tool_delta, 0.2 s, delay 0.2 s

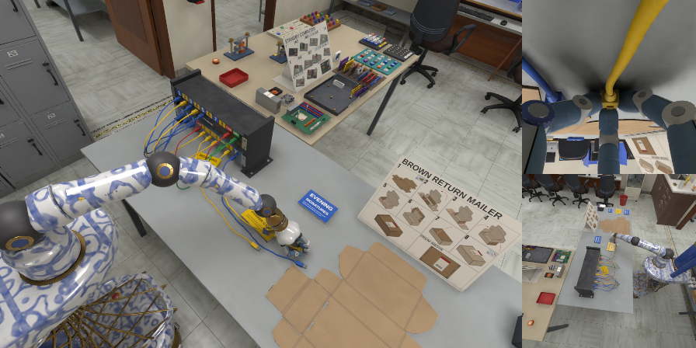R 227 926 427, 61 76 -22, 66 -33 68, 9, tips 0 -14 145, 14 8 146, -6 3 146. Base. Camera 944, 6 77 64, 100 -8 0

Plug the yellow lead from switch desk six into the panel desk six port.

R491505487500500500491t500506497i492495496m505497496 B500500500
